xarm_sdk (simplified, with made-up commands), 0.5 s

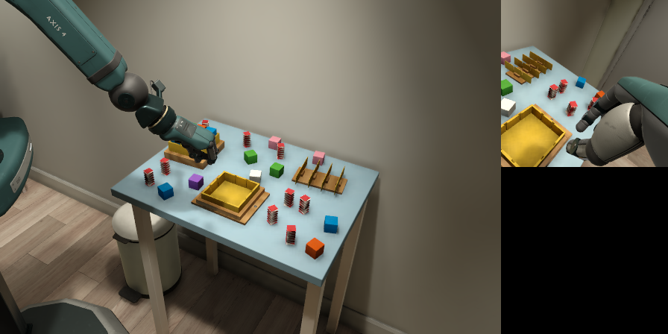R 550 -29 182, 18 29 -94, 85 -52 0, 5, tips 15 32 125, 16 61 125, 6 43 75. Base. Camera 460 -831 743, 20 78 -59, 97 -23 2
arm.set_servo_cartesian([550.3, -29.3, 181.8, -180.0, -19.9, 58.7])
arm.set_gripper_position(43)
arm.move_thumb(14.7, 32.5, 124.7)
arm.move_index(16.0, 61.4, 125.3)
arm.move_middle(6.2, 43.4, 74.7)
base.move(0.0, 0.0, 0.0)

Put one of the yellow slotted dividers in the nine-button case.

arm.set_servo_cartesian([550.2, -29.8, 135.6, -180.0, -19.8, 58.7])
arm.set_gripper_position(46)
arm.move_thumb(14.8, 32.2, 124.7)
arm.move_index(16.7, 61.5, 125.3)
arm.move_middle(6.2, 43.3, 74.7)
